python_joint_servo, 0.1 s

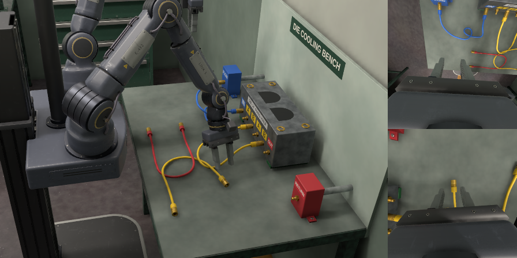R joints -39 62 -44 104 -3 26 90, 472 -205 77, 9 -33 -94, -96 -27 0, 40. L joints 7 20 8 82 -23 78 5, 484 299 347, 0 0 -100, 0 -100 0, 40. Torso joints 528. Base. Camera 42 -1366 1034, 22 80 -56, 97 -25 3
right.servo_j([-0.688, 1.091, -0.769, 1.824, -0.057, 0.450, 1.569])
right.gripper.move(0.040)
left.servo_j([0.125, 0.353, 0.133, 1.434, -0.404, 1.370, 0.080])
left.gripper.move(0.040)
torso.move(0.528)
base.move(0.000, 0.000, 0.000)

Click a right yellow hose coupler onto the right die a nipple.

right.servo_j([-0.682, 1.090, -0.772, 1.824, -0.052, 0.453, 1.572])
